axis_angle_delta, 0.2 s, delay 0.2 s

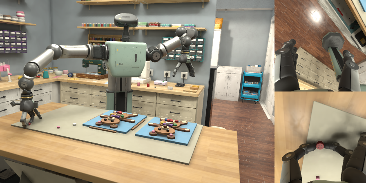R 501 -668 869, 1 1 -100, -94 34 -1, 19, tips 0 -20 129, 23 102 129, 0 17 131, -23 103 129. L 372 350 1134, 0 0 -100, 0 -100 0, 126, tips 0 76 145, 23 -74 147, 0 -74 147, -23 -74 147. Base. Camera 1846 -493 1324, -93 31 -19, 31 95 4

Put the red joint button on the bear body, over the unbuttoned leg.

right position: 0.0 0.0 0.4; gripper: 0.1; thumb: 0.0 0.9 -0.5; index: 0.0 -0.7 0.6; middle: 0.0 -1.4 -0.8; ring: 0.0 -0.8 0.7
left position: 0.0 0.0 0.0
base: 0.0 0.0 0.0
